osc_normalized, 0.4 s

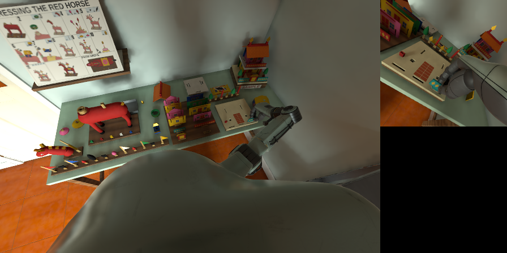R 435 -577 64, 7 -1 -100, 100 -5 7, 0, tips 20 48 148, 31 66 150, 8 66 150, -14 52 67. Base. Head -19 60. Camera 93 -22 840, 47 -16 -87, -33 -95 0

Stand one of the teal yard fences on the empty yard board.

[0.013, -0.008, -0.038, 0.006, 0.014, -0.013, 1.00, 0.000, 0.000, 0.000, 0.000, 0.000, 0.000, 0.000, 0.000, 0.000, 0.000, 0.000, 0.000, 0.000, 0.000, 0.000, 0.000, 0.000]
